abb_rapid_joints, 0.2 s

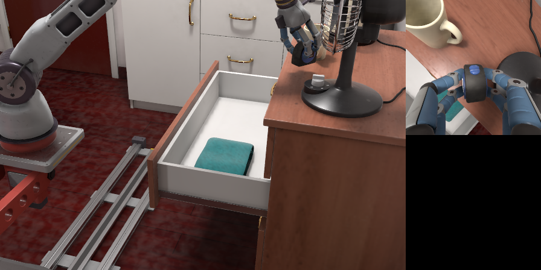R joints 68 44 52 2 58 62, 632 -746 419, 19 -38 -90, -66 -73 17, 25, tips 18 -20 146, 18 21 146, -18 21 145, -18 -21 146. Torso joints 200. Camera -697 -820 916, 82 23 -52, 28 -96 1
MoveAbsJ [67.8,44.0,52.5,1.9,58.3,62.0], vmax, fine, tool0;
g_MoveTo 25.5;
Set_thumb [18.4,-20.1,145.8];
Set_index [18.4,21.3,145.6];
Set_middle [-18.4,20.9,145.4];
Set_ring [-18.4,-20.8,145.8];
Set_torso [200.0];

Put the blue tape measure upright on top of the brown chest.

MoveAbsJ [68.0,43.9,52.9,1.6,57.6,62.9], vmax, fine, tool0;
g_MoveTo 11.0;
Set_thumb [18.4,13.7,126.9];
Set_index [18.4,-22.7,119.6];
Set_middle [-18.4,-22.3,120.4];
Set_ring [-18.4,23.4,118.2];
